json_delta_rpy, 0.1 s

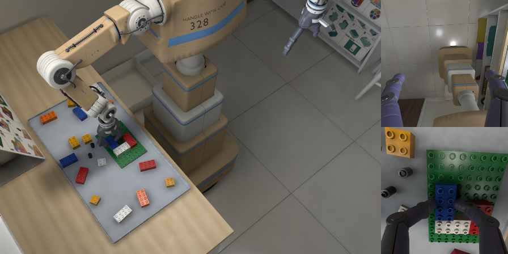R 76 -463 35, 0 1 -100, -3 100 1, 24, tips 0 -20 145, 0 21 146. L 383 143 497, 0 0 -100, 0 -100 0, 126, tips 0 75 146, 0 -74 147. Base. Camera 878 -799 1458, -39 38 -84, 62 78 6

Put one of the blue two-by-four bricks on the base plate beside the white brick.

{"right": {"position": {"x": 0.3, "y": 0.3, "z": -2.0}, "grip": 0.08, "thumb": {"thumb_x": 0.0, "thumb_y": -3.6, "thumb_z": 2.7}, "index": {"index_x": 0.0, "index_y": 4.2, "index_z": 3.9}}}
